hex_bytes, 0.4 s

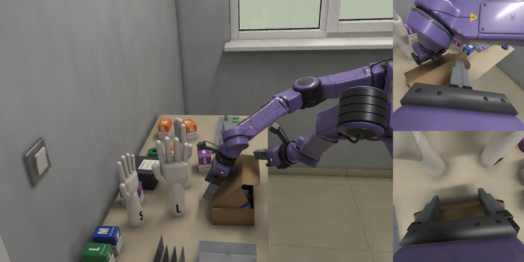R -11 827 1132, -45 89 4, 9 0 100, 90. L 157 697 1118, -56 44 70, 77 -2 63, 0. Base. Camera 896, -3 47 88, 100 6 0

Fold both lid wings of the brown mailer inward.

7EA8077FE7F27657F80BE7577E188E800800800FFF800800800
